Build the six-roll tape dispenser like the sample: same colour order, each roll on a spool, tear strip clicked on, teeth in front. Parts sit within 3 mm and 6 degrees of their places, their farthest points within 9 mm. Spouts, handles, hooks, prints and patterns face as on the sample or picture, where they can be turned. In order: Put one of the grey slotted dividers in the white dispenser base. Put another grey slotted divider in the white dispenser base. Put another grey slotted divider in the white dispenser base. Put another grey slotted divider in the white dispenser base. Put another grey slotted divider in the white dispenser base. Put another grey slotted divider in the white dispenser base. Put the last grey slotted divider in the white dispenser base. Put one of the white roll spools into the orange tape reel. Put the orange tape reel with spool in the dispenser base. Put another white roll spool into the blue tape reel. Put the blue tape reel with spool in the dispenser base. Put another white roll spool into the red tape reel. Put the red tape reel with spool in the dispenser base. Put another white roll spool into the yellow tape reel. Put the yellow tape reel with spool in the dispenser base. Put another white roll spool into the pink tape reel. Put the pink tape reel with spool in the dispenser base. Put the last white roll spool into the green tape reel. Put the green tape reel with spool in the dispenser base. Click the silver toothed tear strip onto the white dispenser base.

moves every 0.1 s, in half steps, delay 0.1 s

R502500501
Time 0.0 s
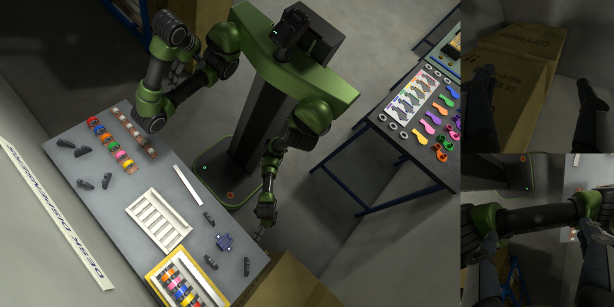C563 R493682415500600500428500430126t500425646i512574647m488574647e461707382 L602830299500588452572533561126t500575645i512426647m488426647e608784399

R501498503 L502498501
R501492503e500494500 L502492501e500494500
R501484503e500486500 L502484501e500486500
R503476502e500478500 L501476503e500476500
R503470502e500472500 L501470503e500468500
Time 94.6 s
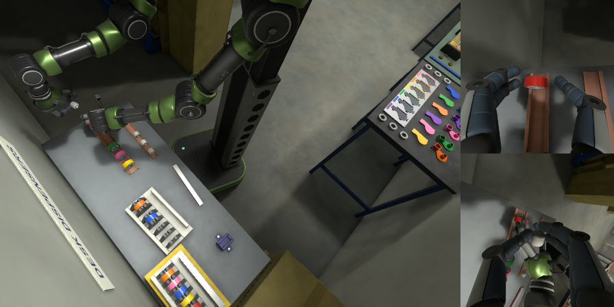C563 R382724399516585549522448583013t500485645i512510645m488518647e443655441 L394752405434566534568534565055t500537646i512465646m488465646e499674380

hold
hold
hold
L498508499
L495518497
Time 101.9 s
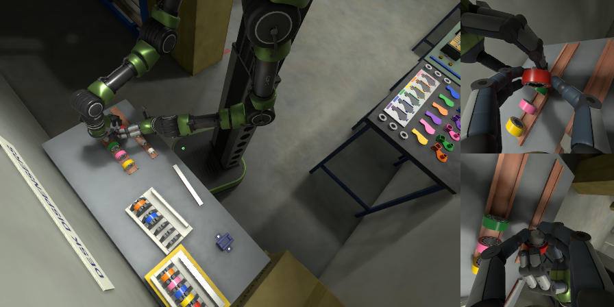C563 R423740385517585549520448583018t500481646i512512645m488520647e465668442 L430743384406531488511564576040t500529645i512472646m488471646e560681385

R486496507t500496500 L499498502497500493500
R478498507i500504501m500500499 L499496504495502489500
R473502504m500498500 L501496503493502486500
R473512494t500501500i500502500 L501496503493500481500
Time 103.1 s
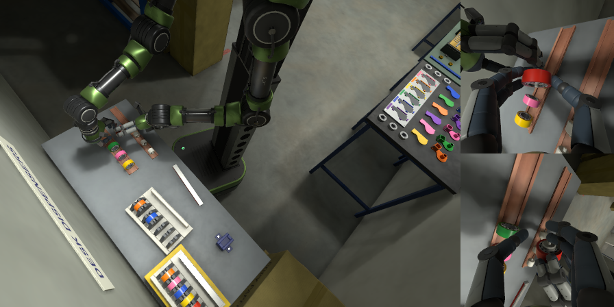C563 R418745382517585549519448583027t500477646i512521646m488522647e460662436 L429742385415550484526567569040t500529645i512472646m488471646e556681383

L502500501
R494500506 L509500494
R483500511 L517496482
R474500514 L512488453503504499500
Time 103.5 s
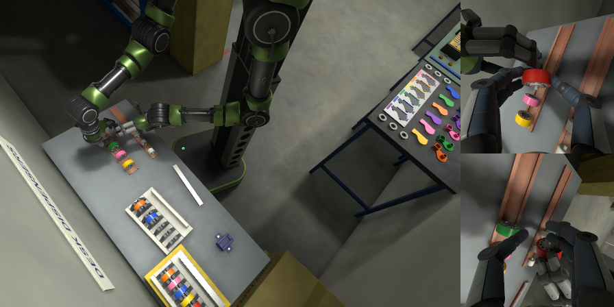C563 R418745382517585549519448583027t500477646i512521646m488522647e460662436 L429743384416552484528567569040t500529645i512472646m488471646e556681383

R474500514 L504478421506506499500
R482500509 L498476391507508497500
R491498506 L502480374507510497500
L512486366507510497500
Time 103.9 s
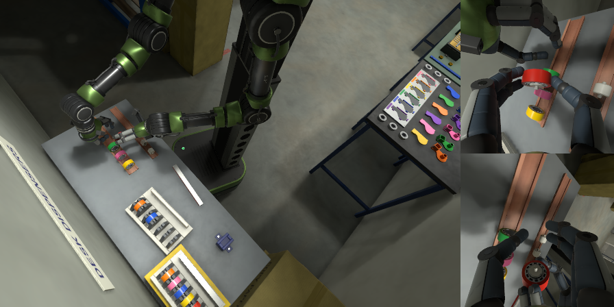C563 R414745384517585549520448583027t500477646i512521646m488522647e458661436 L431740373416553488531565570040t500529645i512472646m488471646e555681387

L522488366507510497500
L533490368505510496500
L540492371506510494500
L548494373506510494500
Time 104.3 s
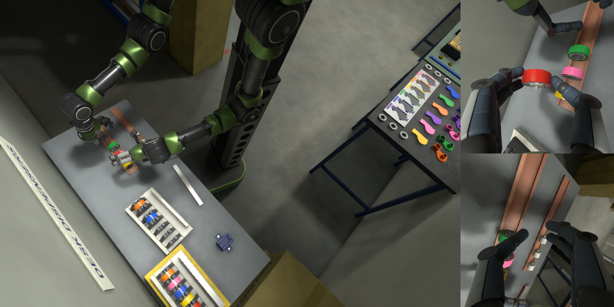C563 R413745384517585549520448583027t500477646i512521646m488522647e458661436 L433738349416554496536561570040t500529645i512472646m488471646e545683387

L554496375506510494500
L561498380506510494500
L569498382506512494500
L577500388506512494500
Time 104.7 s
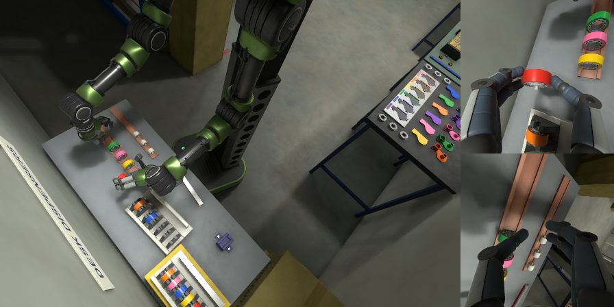C563 R413745384517585549520448583027t500477646i512521646m488522647e458661436 L442737327418557504543557570040t500529645i512472646m488471646e535683379

L584500392506510494500
L591502400506510494500
L595502405504510493500
L600504411506510492500
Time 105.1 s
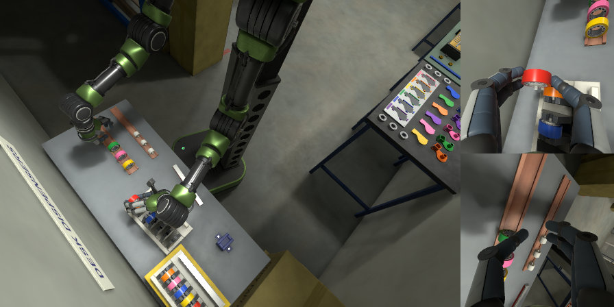C563 R413745384517585549520448583027t500477646i512521646m488522647e458661436 L456738308419558512549553569040t500529645i512472646m488471646e531681365

L602506419506510492500
L600510429504510493500
L590514444504510493500
L566516462504508493500
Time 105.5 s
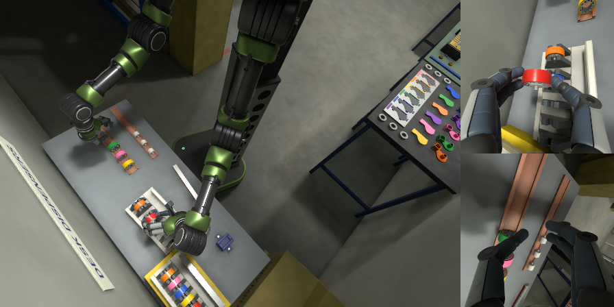C563 R413745384517585549520448583027t500477646i512521646m488522647e458661437 L474739293422560519555549568040t500529645i512472646m488471646e530677351

L542518480
L520518492503502495500
L508518498503500495500
L502510501
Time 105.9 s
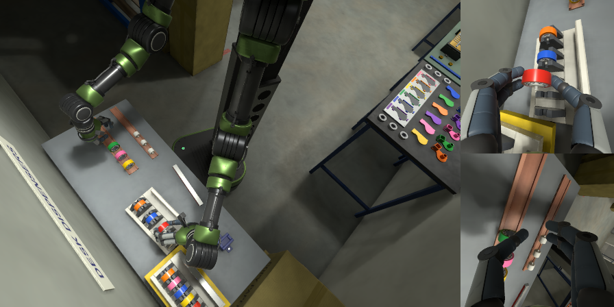C563 R413745384517585549520448583027t500477646i512521646m488522647e458661437 L483742287425562524559546567040t500529645i512472646m488471646e531674344

hold
L501500503
hold
hold
hold
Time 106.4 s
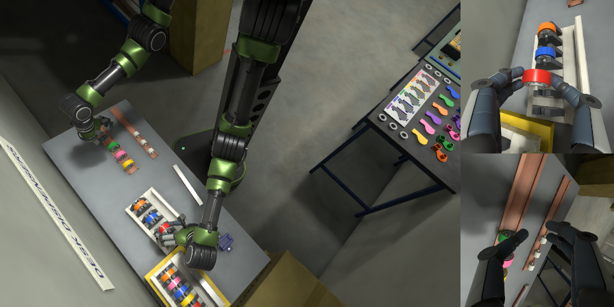C563 R413745384517585549520448583027t500477646i512521646m488522647e458661437 L483744287426563524559544568040t500529645i512472646m488471646e531673342

hold
hold
L501496503
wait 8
L502500504
L501502506502502501500
L501506506503502499500
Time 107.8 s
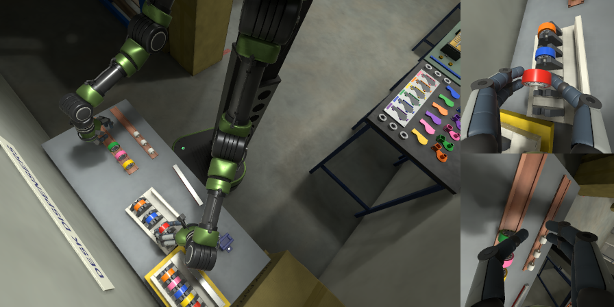C563 R413745384517585549520448583027t500477646i512521646m488522647e458661437 L483744287426562524559544568040t500529645i512472646m488471646e531673342

L501510503504500498500
L499518502506500494500
L499524502507500493500
L500528500511500491500
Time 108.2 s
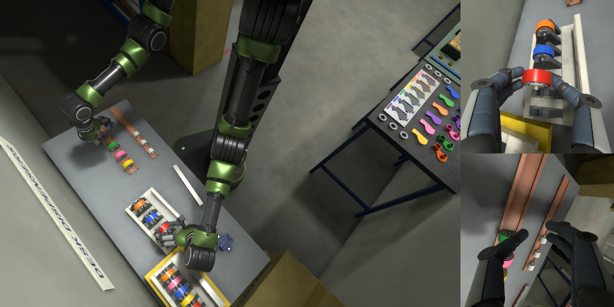C563 R413745384517585549520448583027t500477646i512521646m488522647e458661437 L483747287427563527560541569040t500529645i512472646m488471646e530672340

L502528501512500489500
L502524501509500489500
L502518504
L502510504
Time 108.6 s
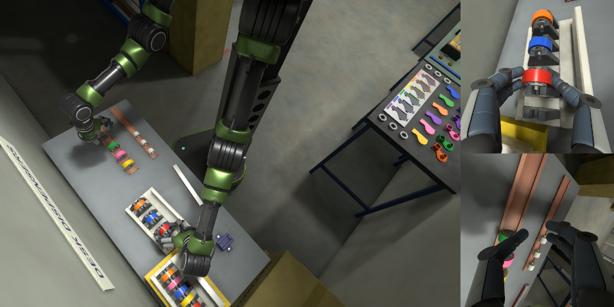C563 R413745384517585549520448583027t500477646i512521646m488522647e458661437 L483752287431565531562533571040t500529645i512472646m488471646e528666331

R499498504 L502502504500500500500
L501498503
hold
hold
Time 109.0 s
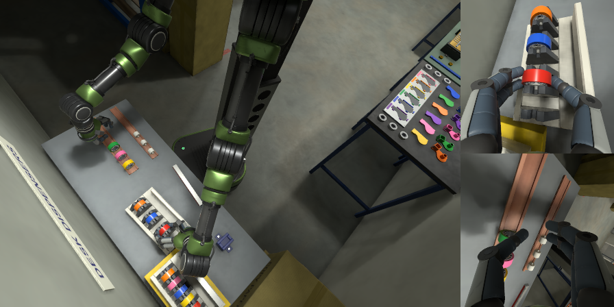C563 R413745384517585549520448583027t500477646i512521646m488522647e458661437 L483753287431565531563532571040t500529645i512472646m488471646e527665329

R501500513496502502500 L501496503t500489498i500510498m500510498
R501498524491504503500 L502494504t500496499i500503499m500503499
R498498547483508508500 L504486505497500501500t500501500i500499500m500499500
R496498564476512511500 L507474507493500503500t500502500i500498500m500498500
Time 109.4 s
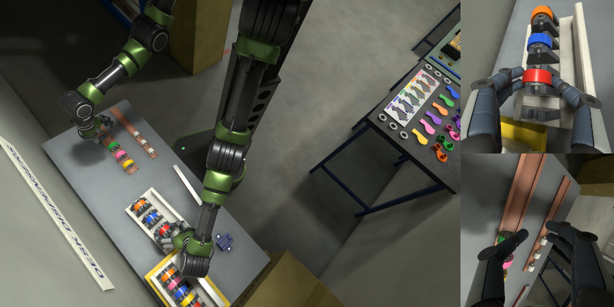C563 R413745386517587546521451585027t500477646i512521646m488522647e459664439 L483753287431565531563532571041t500530645i512471646m488471646e527665329

R497498577472514513500 L512458511487498508500t500503500i500497500m500497500
R497496580471514514500 L512448515482496517500t500504500i500496500m500496500
R497496565477512513500 L496456531481488521500t500505500i500495500m500495500
R498498547484510509500 L473470547484478523500
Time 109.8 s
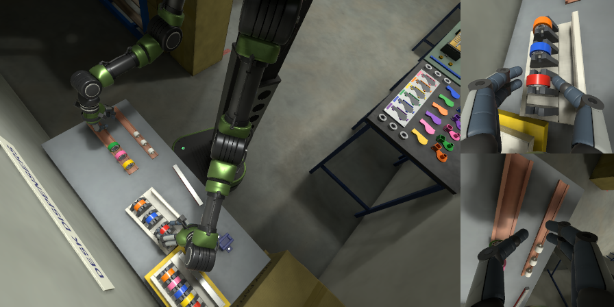C563 R412745398513595530532468589027t500477646i512521646m488522647e469675457 L485746288427564525559541569048t500533645i512468646m488467646e530672340

L453480563488470521500
R499500509 L440482573492470519500
L431480582498476511500
L428478587503484499500
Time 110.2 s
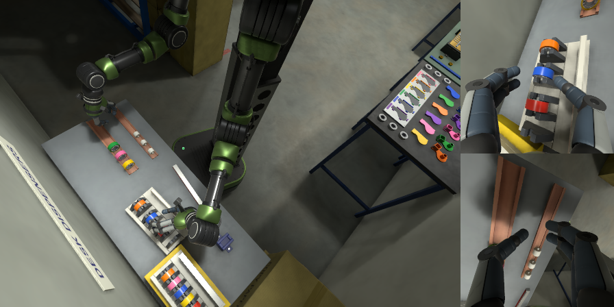C563 R412745401511596525536473589027t500477646i512521646m488522647e473678464 L476742298417556508542552574054t500536645i512465646m488465646e534680360

L430478583511496488500
R502498504499500502500 L437480573515504481500
L452484554515510481500
L467490538512508486500
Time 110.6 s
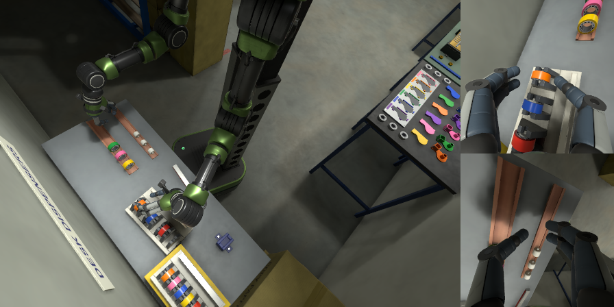C563 R412745402511596525536473589027t500477646i512521646m488522647e473678464 L464739312422562509544545578054t500536645i512465646m488465646e534682371

L484494521507506493500
hold
hold
hold
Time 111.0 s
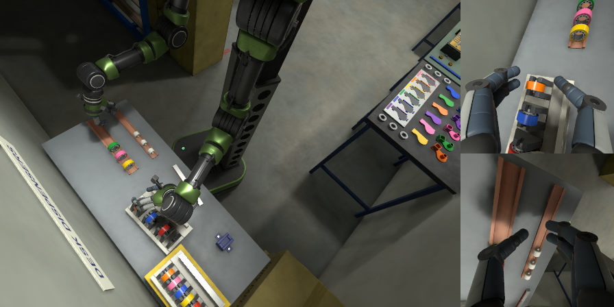C563 R412745402511596525536473589027t500477646i512521646m488522647e474678464 L461738315425565514548539578054t500536645i512465646m488465646e533682370

B500501500
B497508500
B493520499
B488534498
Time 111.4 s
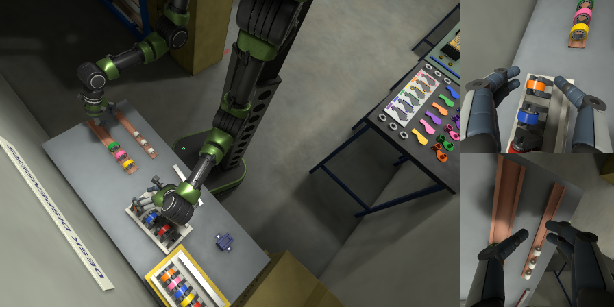C563 R412745401511596524536473590027t500477646i512521646m488522647e475678463 L462738315425565514549539578054t500536645i512465646m488465646e534682369

B484544498
B481550498
B481551498
B483547499
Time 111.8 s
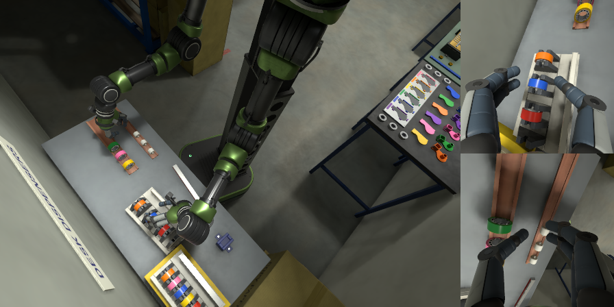C563 R427745386511596525536473589027t500477646i512521646m488522647e488678450 L477738299425565515549539578054t500536645i512465646m488465646e546682356

B487537499
B491524499
L492496512 B496510499
hold
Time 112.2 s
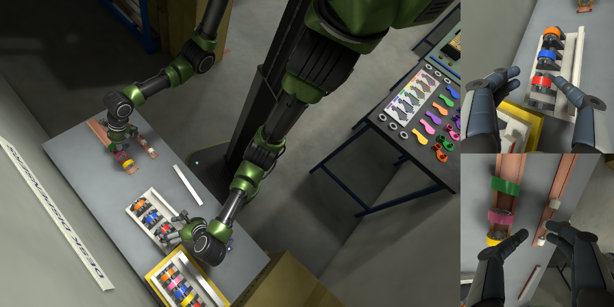C563 R438745375510596525537473589027t500477646i512521646m488522647e500678438 L487739288425564515549539578054t500536645i512465646m488465646e558682343

hold
hold
hold
hold
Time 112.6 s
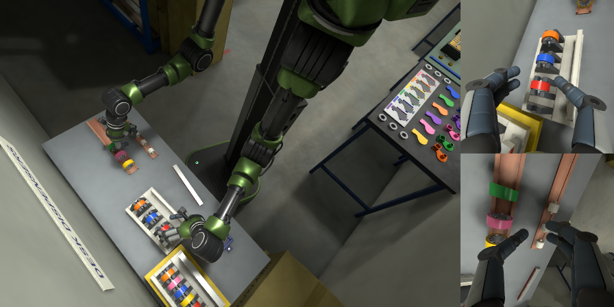C563 R437745377511596524537473589027t500477646i512521646m488522647e500678438 L485738290425565515549539578054t500536645i512465646m488465646e558682343

hold
hold
hold
hold
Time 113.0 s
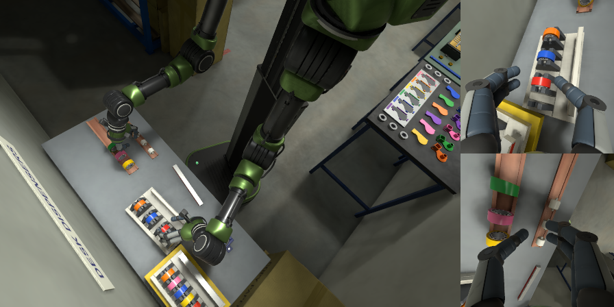C563 R438745375511596525537473589027t500477646i512521646m488522647e500678437 L487738289425565515549539578054t500536645i512465646m488465646e558682343

hold
hold
hold
R502504511496502502500 L495498511
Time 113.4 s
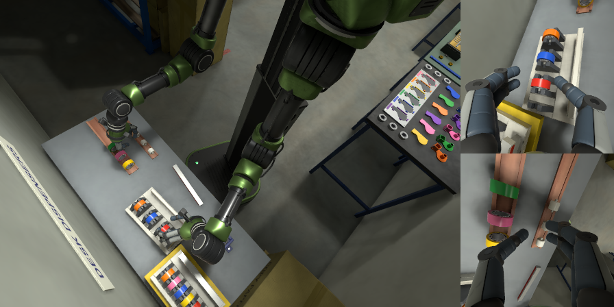C563 R437745376511596524537473589027t500477646i512521646m488522647e500678437 L486738289425565515549539578054t500536645i512465646m488465646e558682343

R501510524492504504500 L485498526500502500500
R501524549483508508500 L467498553500506500500
R501536570476512511500 L452498576501508498500
R499544584471514514500 L438500596501510498500
